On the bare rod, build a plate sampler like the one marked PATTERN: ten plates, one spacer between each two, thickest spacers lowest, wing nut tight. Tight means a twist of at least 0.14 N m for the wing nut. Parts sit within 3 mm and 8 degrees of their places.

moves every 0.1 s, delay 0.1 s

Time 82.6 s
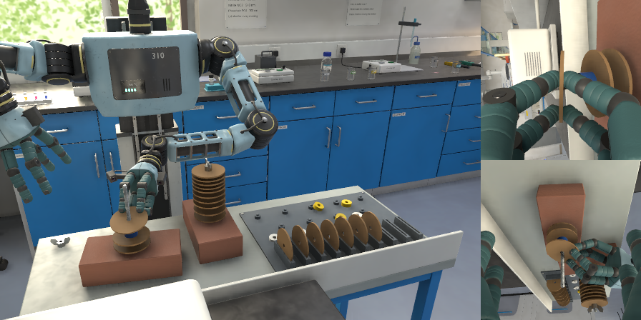C524 R407579413537593505485500599112t519434631i519566631m481566631r481434631e333527465 L441607426497525403501597525000t518507630i519494631m481494631r481507631e511590514

hold
hold
L501497505t500490495i500518491m500517491r500483491
L501494510t500496498i500506497m500506497r500494497
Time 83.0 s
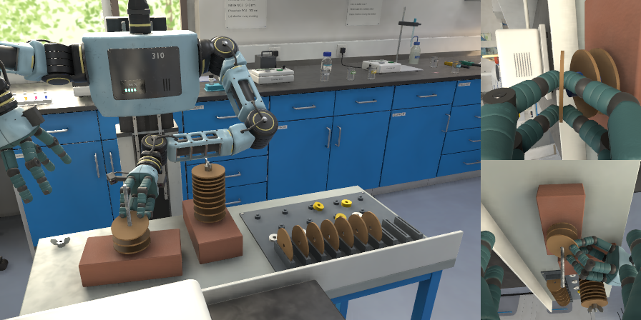C524 R407580413537593505485500599112t519434631i519566631m481566631r481434631e333527465 L441608426497528404501596528000t518507630i519494631m481494631r481507631e511590514

L501489519t500501500i500499500m500499500r500501500
L502480528t500503500i500497500m500497500r500503500
L504463532500501499500t500505500i500495500m500495500r500505500
L509448529499503497500t500516500i500482500m500483500r500516500e519485499
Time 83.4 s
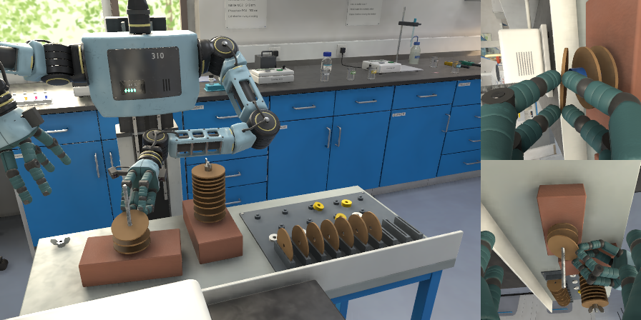C524 R407579413537593505485500599112t519434631i519566631m481566631r481434631e333527465 L441604432497528404501596528002t518509630i519492631m481492631r481509631e514590516

L521439523499509490500m500484500r500515500e537470501
L535437519498516484500t500511500e554455510
L545439517497521479500m500494500e565443524
L549443518496523477500e567436539
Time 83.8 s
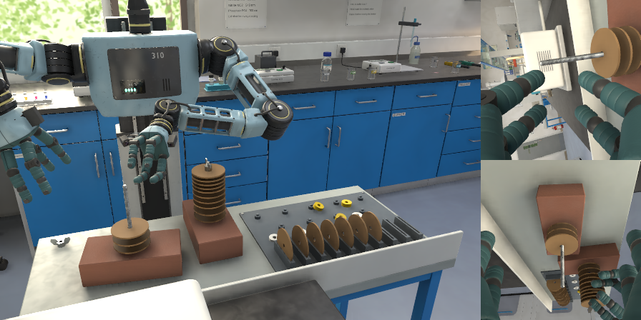C524 R407580413538593506485500599112t519434631i519566631m481566631r481434631e333527465 L449584440488528405517595526033t518525631i519476631m481476631r481524631e530576519

L550450519496524476500
L550458519497525476500
L551466518497525477500
L551473518497525477500
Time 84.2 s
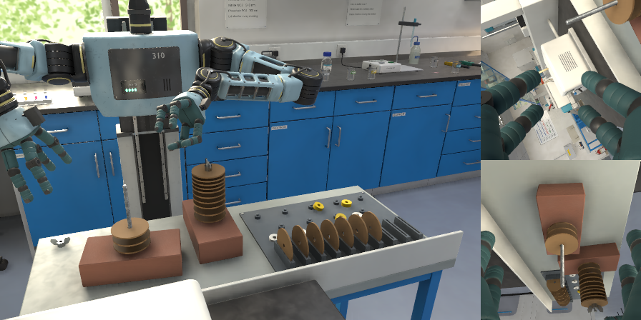C524 R408579413537593505485500599112t519434631i519566631m481566631r481434631e333527465 L464569446472531409546588515035t518525631i519475631m481475631r481525631e545559533

L552481517497524478500
L552488517497523479500
L554497516497523479500
L555506517496524478500
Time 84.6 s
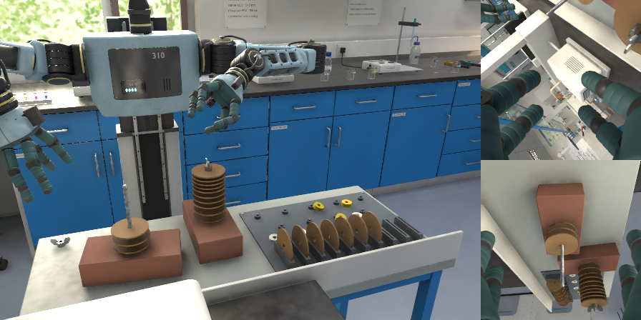C524 R408579413537593505485500599112t519434631i519566631m481566631r481434631e333527465 L481563453456539419570571497035t518525631i519475631m481475631r481525631e551546558

L557516519496525478500
L559525520496526478500
L560533521497525478500
L561539521497524478500
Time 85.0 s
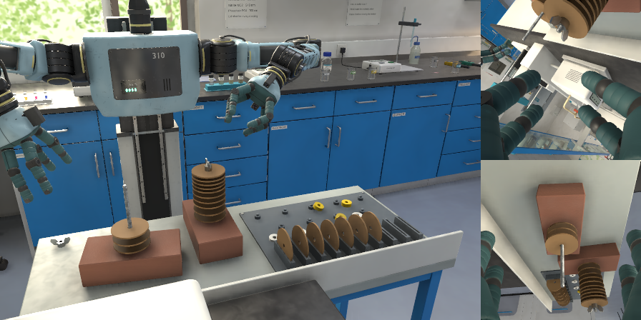C524 R408579413537593505485500599112t519434631i519566631m481566631r481434631e333527465 L501568460446550432582550472035t518525631i519475631m481475631r481525631e550545571

L560543521497522479500
L559547521498521479500
L558549520498520480500
L557551520498519481500
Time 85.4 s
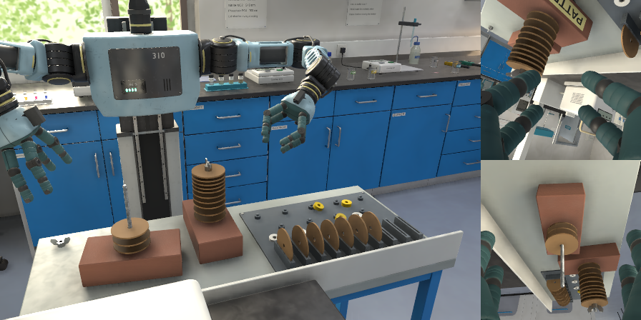C524 R408579413537593505485500599112t519434631i519566631m481566631r481434631e333527465 L524585468444563447580525445035t518525631i519475631m481475631r481525631e549545574

L555552520498518482500
L553552519498517482500
L539542515499513486500
L525529509500507490500
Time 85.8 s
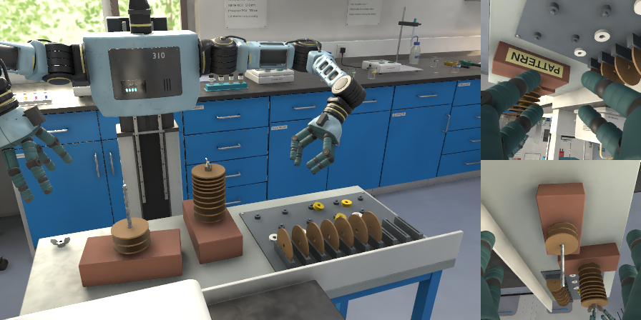C524 R408579413537593505485500599112t519434631i519566631m481566631r481434631e333527465 L541601474446572456570510430035t518525631i519475631m481475631r481525631e550547571

L513520505500504494500
L509516503500503495500
L507515503
L507515502500502496500
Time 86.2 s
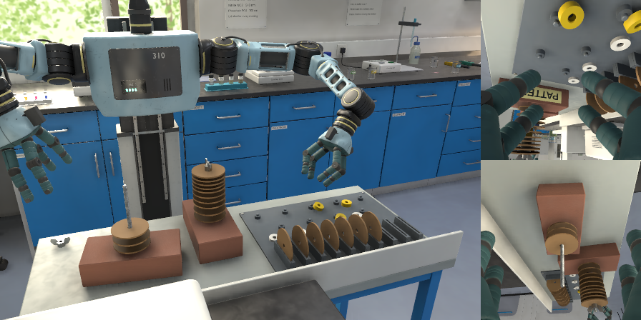C524 R408579413537593505485500599112t519434631i519566631m481566631r481434631e333527465 L548610477450577460565503424035t518525631i519475631m481475631r481525631e550548569

L506515502500503497500
Re501499499 L505517502500503497500e500513495
L500523500e498522495
L497526499e497524498
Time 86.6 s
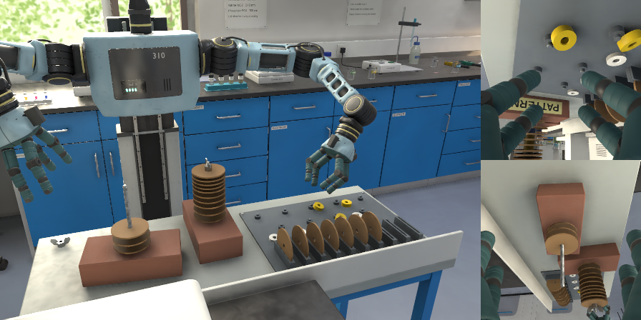C524 R408579413537593505485500599112t519434631i519566631m481566631r481434631e333527465 L550617477451579462562501422035t518525631i519475631m481475631r481525631e550552566

L497519500e498517498
L499508500e499508498
Le499504500
hold
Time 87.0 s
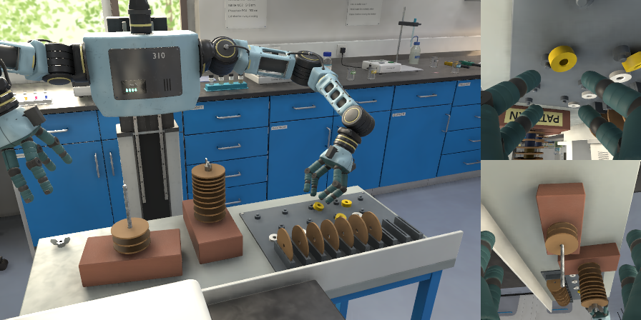C524 R408579413537593505485500599112t519434631i519566631m481566631r481434631e333527465 L550623477451579462562501422035t518525631i519475631m481475631r481525631e550556566

hold
hold
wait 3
L498499500
L497499500
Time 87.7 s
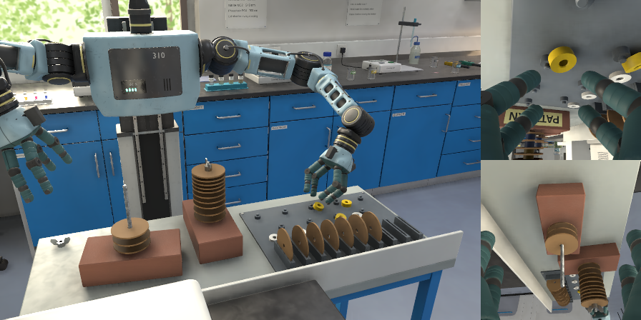C524 R408579413537593505485500599112t519434631i519566631m481566631r481434631e333527465 L550623477452579462562501422035t518525631i519475631m481475631r481525631e550556566

hold
hold
hold
L499499501500493500500
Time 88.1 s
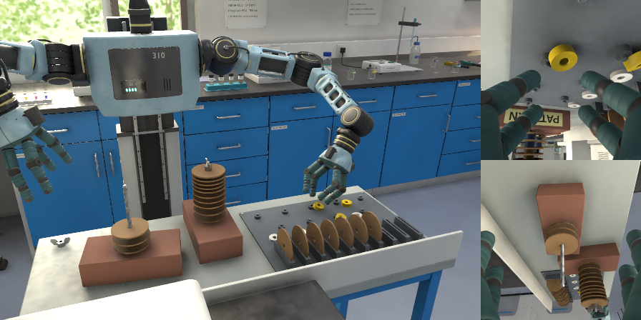C524 R408579413537593505485500599112t519434631i519566631m481566631r481434631e333527465 L549623477452579462562501422035t518525631i519475631m481475631r481525631e550556566

L500499501501486500500
L500499501502481500500
L500499501503479500500
L500499501503479500500
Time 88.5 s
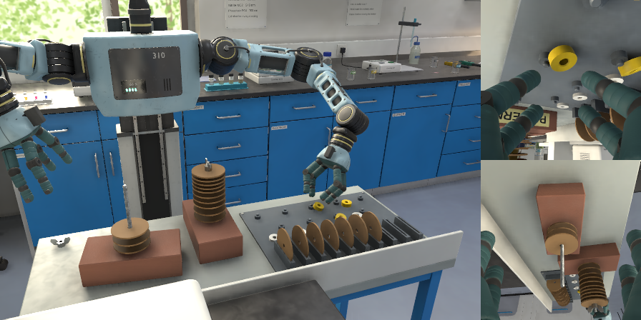C524 R408579413537593505485500599112t519434631i519566631m481566631r481434631e333527465 L549623476458580456574502433035t518525631i519475631m481475631r481525631e550553569

L500499501503479501500
L500499501503478501500
L501499501503478501500
L501500502503478500500
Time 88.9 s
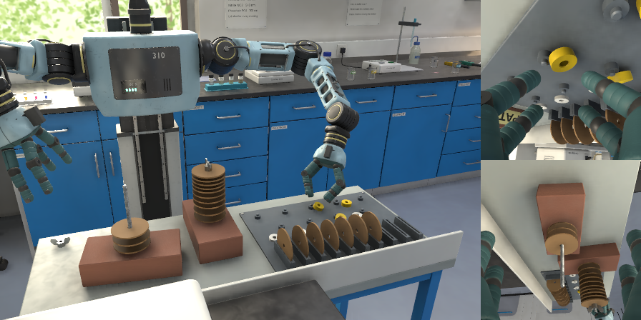C524 R408579413537593505485500599112t519434631i519566631m481566631r481434631e333527465 L550623476472581449591505458035t518525631i519475631m481475631r481525631e550547573

L500499501503479500500
L500499501503479500500
L500499501503478500500
L500500501503478500500
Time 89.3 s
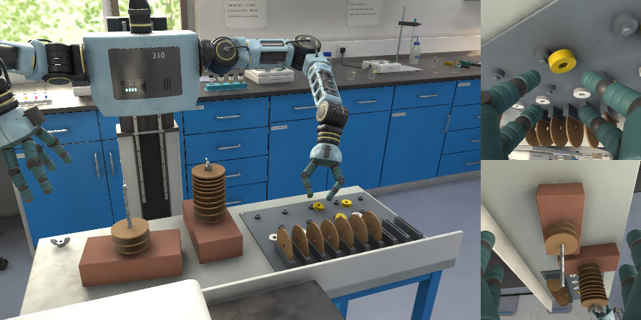C524 R408579413537593505485500599112t519434631i519566631m481566631r481434631e333527465 L551623476484583447598506480035t518525631i519475631m481475631r481525631e549545574

L500499500503478501500
L500499500503478501500
L500499500503478501500
L500499500503478500500
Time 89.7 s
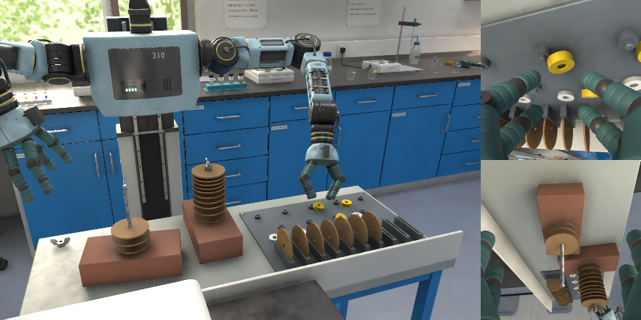C524 R408579413537593505485500599112t519434631i519566631m481566631r481434631e333527465 L551623476497585448600507507035t518525631i519475631m481475631r481525631e549544575

L500499500503478500500
L500499500503478500500
L501499500503478500500
L501499500503478500500
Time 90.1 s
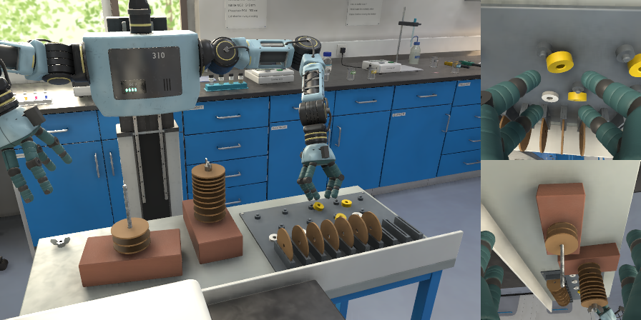C524 R408579413537593505485500599112t519434631i519566631m481566631r481434631e333527465 L552623476511587452594507533035t518525631i519474631m481475631r481525631e549546574

L501499499503478500500
L501499499503478500500
L501500500503478500500
L500500500503478500500
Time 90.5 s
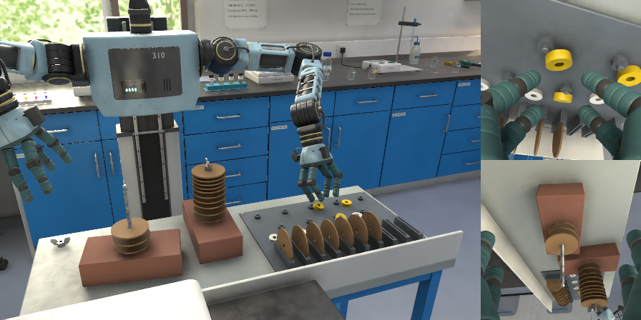C524 R408579413537593505485500599112t519434631i519566631m481566631r481434631e333527465 L553623476522589460582505557035t518525631i519474631m481475631r481525631e550550571

L500499500502478500500
L500499499503478500500
L501500500503478500500
L501500500503478501500e498517481
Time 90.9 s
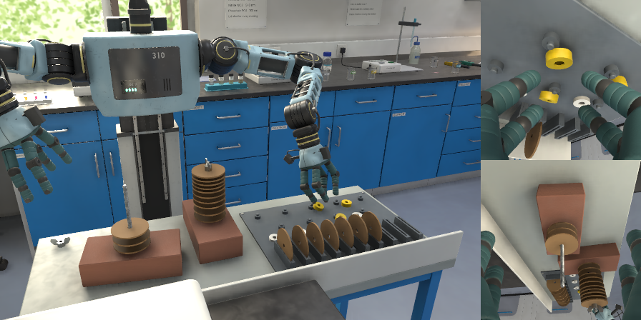C524 R408579413537593505485500599112t519434631i519566631m481566631r481434631e333527465 L553623476531590470564503577035t518525631i519474631m481475631r481525631e550556567

L501500500503479500500
L500504500503481500500
L500510500502484500500
L500516500501490500500
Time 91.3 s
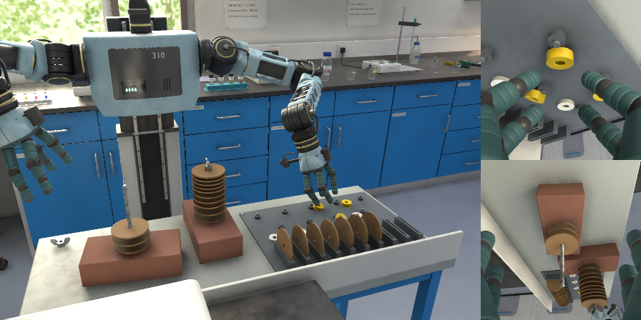C524 R408579413537593505485500599112t519434631i519566631m481566631r481434631e333527465 L554624476536591482542501591035t518525631i519474631m481475631r481525631e549562561

L500518501
L499513501
L499506501
hold
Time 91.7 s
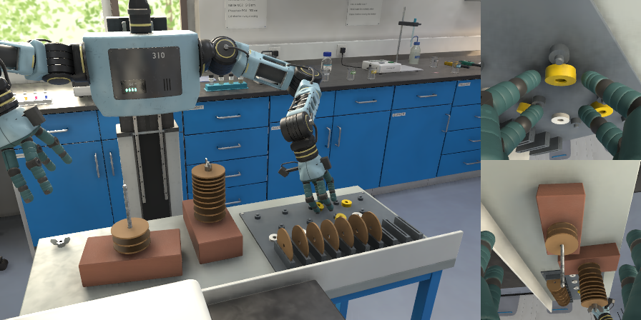C524 R408579413537593505485500599112t519434631i519566631m481566631r481434631e333527465 L554629476538591485537500593035t518525631i519474631m481475631r481525631e548566558

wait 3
Lt500489500i500511500m500511500r500489500
Lt500498500i500505499m500505499r500496499
Lt500497500i500504500m500504500r500497500
Lm500505500r500496500
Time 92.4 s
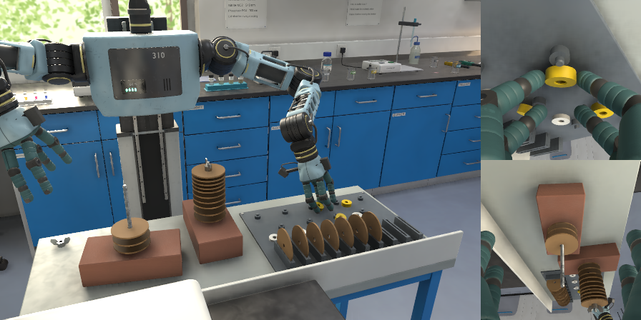C524 R408579413537593505485500599112t519434631i519566631m481566631r481434631e333527465 L554630476538591485537500593025t518520631i519479631m481481631r481520631e548566558

Lt500500501m500504500r500497501
Lm500504500r500496500
Lt500499500i500502500m500501500r500499500
Lt500494498i500508498m500506498r500494498
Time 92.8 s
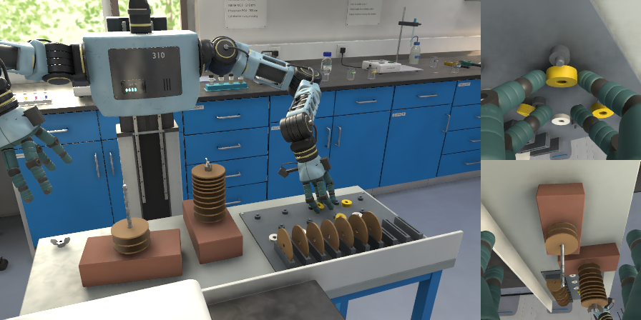C524 R408579413537593505485500599112t519434631i519566631m481566631r481434631e333527465 L554630476538591485537500593026t518521632i519480631m481484631r481517631e548566558

Lt500493498i500510497m500507498r500493498
hold
Lm500504499
L499498501i500510497r500498499
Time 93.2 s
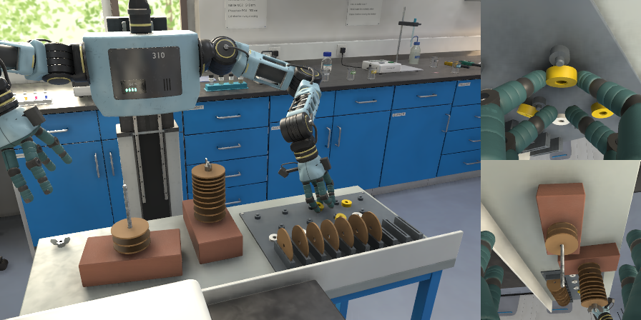C524 R408579413537593505485500599112t519434631i519566631m481566631r481434631e333527465 L554630476538591485537500593023t518520631i519481631m481491629r481511629e548566558

L499490501m500502499
L498476502
L492458500500501500500t500494498r500499499
L483443497499504500500i500511496m500502499r500498499
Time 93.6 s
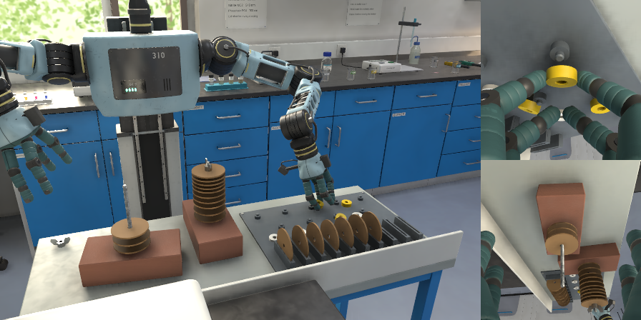C524 R408579413537593505485500599112t519434631i519566631m481566631r481434631e333527465 L554625476538591485537500593022t518520631i519481631m481492628r481509629e549564559

L470438491499508499500t500493498i500512496m500503499r500497499
L458441483497514499500t500492498i500514496m500504499r500496499
L448447476497518499500t500491497i500514495m500504498
L444451472496520499500r500496499
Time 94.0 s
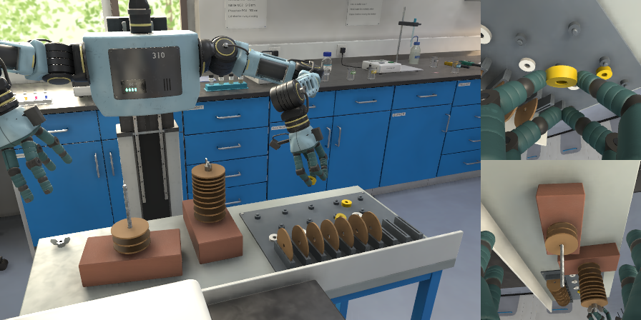C524 R408579413537593505485500599112t519434631i519566631m481566631r481434631e333527465 L543604472536591478547502588022t518520631i519482631m481494628r481508628e549563554

L442453471495521499500e491507456
L441455471495522499500e489503453
L439457471494524499500
L438459470494525499500
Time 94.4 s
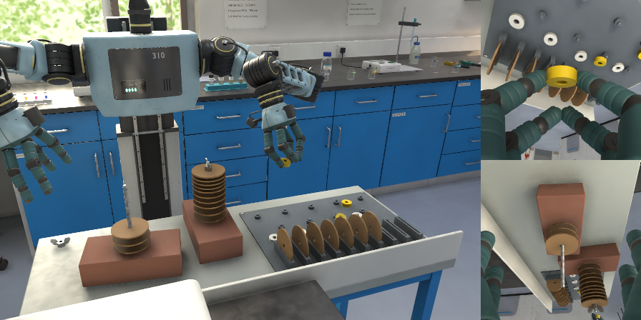C524 R408580413537593505485500599112t519434631i519566631m481566631r481434631e333527465 L523588461530589465568506573022t518519631i519482631m481494628r481507628e546565538

L437463469494527499500e482489453
L436468468494528498500e481486456
L435474468493530498500
L434482468492532499500
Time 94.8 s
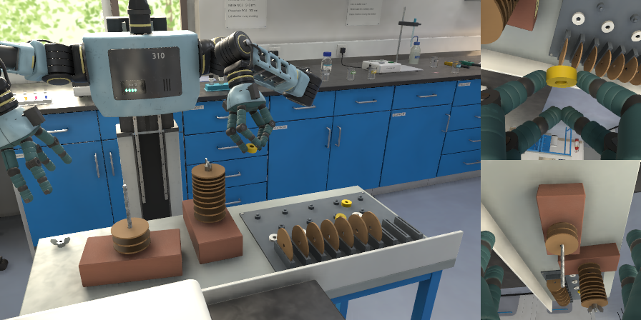C524 R408579413537593505485500599112t519434631i519566631m481566631r481434631e333527465 L500575448519585451588507547022t518519631i519482631m481494628r481507628e539561521

L435489468492533499500
L436495468492533499500
L438498468491534499500
L439499469491534499500e474508478
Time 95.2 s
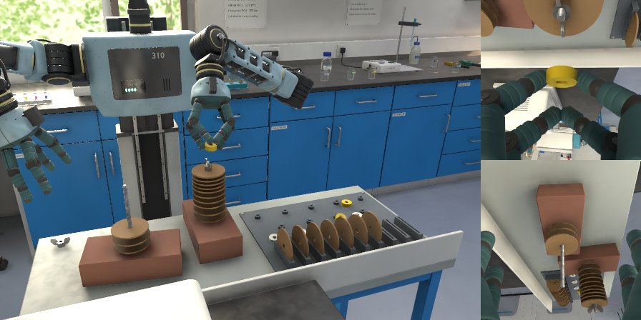C524 R407579413537593505485500599112t519434631i519566631m481566631r481434631e333527465 L480572438502581442599508514022t518519631i519482631m481494628r481507628e532561513

L441499470491534499500
L441499470492534499500
L444502471492533500500
L447508473492530500500
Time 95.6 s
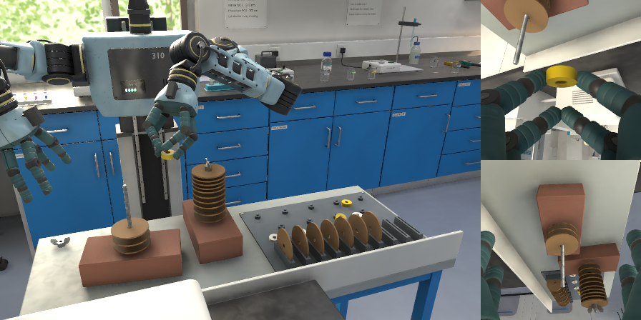C524 R407579413537593505485500599112t519434631i519566631m481566631r481434631e333527465 L456571424476576440594504468022t518519631i519482631m481494628r481507628e520562502

L457516479493522500500
L470524487496513500500
L483522494
L493515498
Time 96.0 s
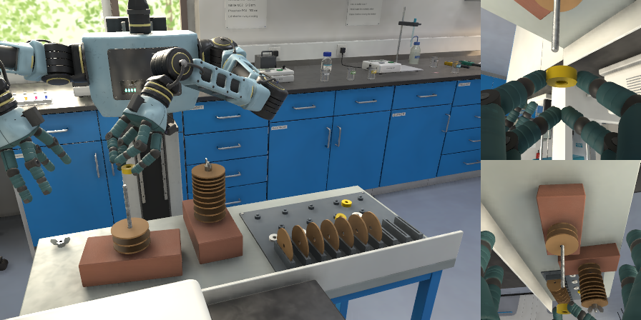C524 R407580413537593505485500599112t519434631i519566631m481566631r481434631e333527465 L441577417462573443583501445022t518519631i519482631m481494628r481507628e513565499

hold
hold
hold
hold
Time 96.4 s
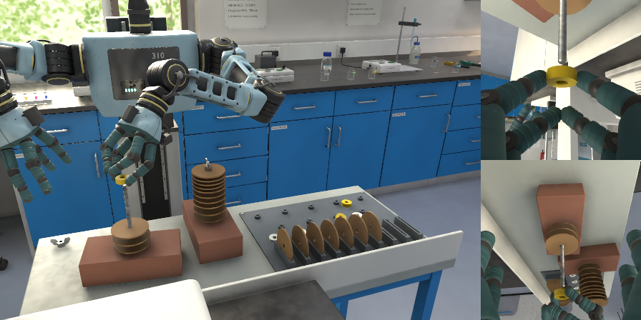C524 R407579413537593505485500599112t519434631i519566631m481566631r481434631e333527465 L439580416461572443583501444022t518519631i519482631m481494628r481507628e512565499

hold
L502499502
L503499502
hold
L502500502
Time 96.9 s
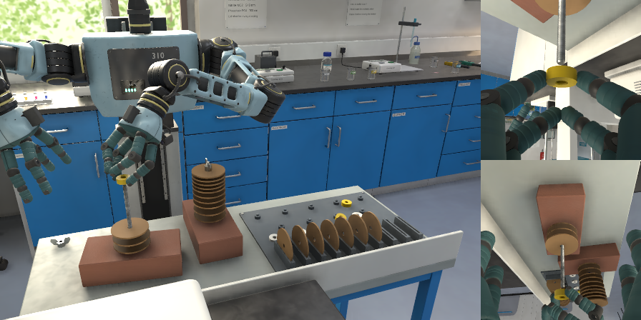C524 R407580413537593505485500599112t519434631i519566631m481566631r481434631e333527465 L440580416461572443583501445022t518519631i519482631m481494628r481507628e513566499

hold
hold
Lt500492498i500515495
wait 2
L500500502
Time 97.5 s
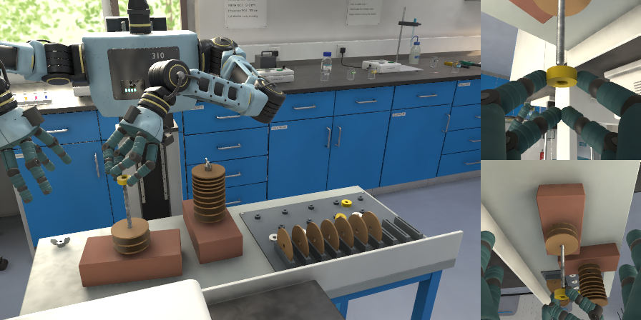C524 R407580413537593505485500599112t519434631i519566631m481566631r481434631e333527465 L440580417461572443583501445022t518520631i519482631m481494628r481507628e513566499

L499501502
L499502502
L500504502
L500506501
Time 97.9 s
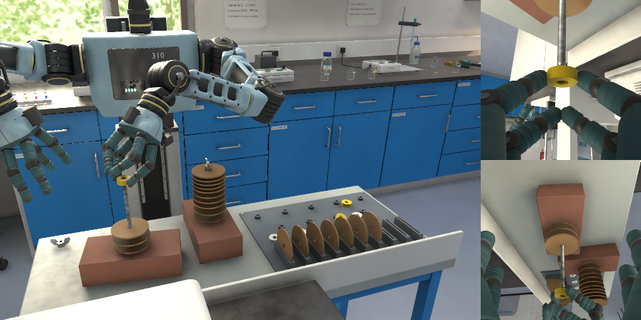C524 R407580413537593505485500599112t519434631i519566631m481566631r481434631e333527465 L440580417461572443583501445022t518520631i519482631m481494628r481507628e513566499

L501508501
L501510501
L501515502
L500521502
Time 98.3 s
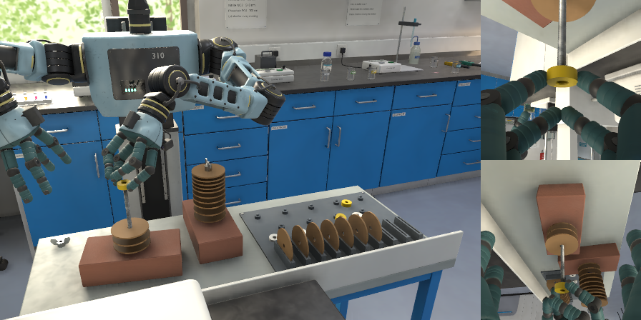C524 R407580413537593505485500599112t519434631i519566631m481566631r481434631e333527465 L440583417461572443583501445022t518520631i519482631m481494628r481507628e513567500

L500527502
L501530502
L501531502
L501532501
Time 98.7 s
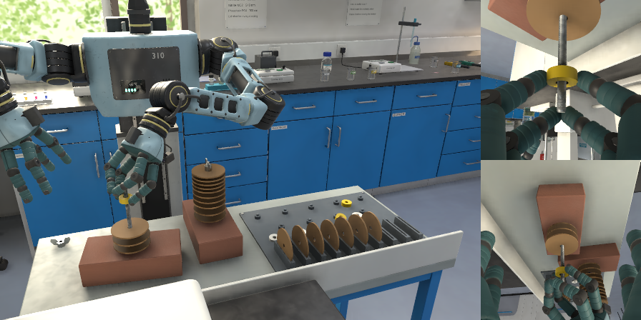C524 R407580413537593505485500599112t519434631i519566631m481566631r481434631e333527465 L440592417461572443583501445022t518520631i519482631m481494628r481507628e513571501

L501530501
L501527501
L501518502
hold
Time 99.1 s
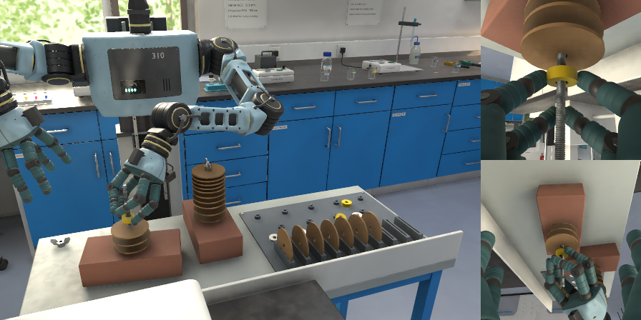C524 R407579413537593505485500599112t519434631i519566631m481566631r481434631e333527465 L440603417461572443583501445022t518520631i519482631m481494628r481507628e513576504

hold
hold
Lt500495499i500508497m500502499r500498499
Lt500499500i500501500m500501500r500499500
Lt500502500i500498500m500498500r500502500
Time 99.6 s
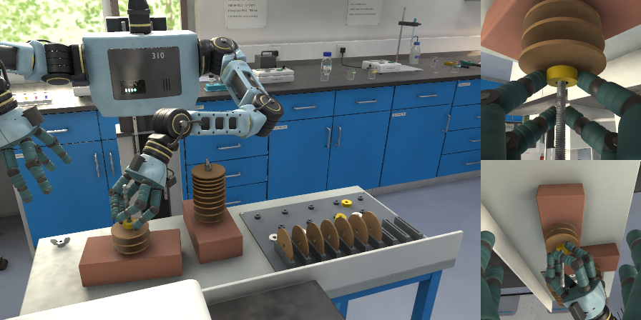C524 R407579413537593505485500599112t519434631i519566631m481566631r481434631e333527465 L440605417461572443583501445022t518520631i519482631m481494628r481507628e513577504

Lt500504500i500496500m500496500r500504500
Lt500508500i500492500m500487501r500513501
Lt500509499i500492499m500485502r500514502
Lt500508499i500492499m500486502r500513502
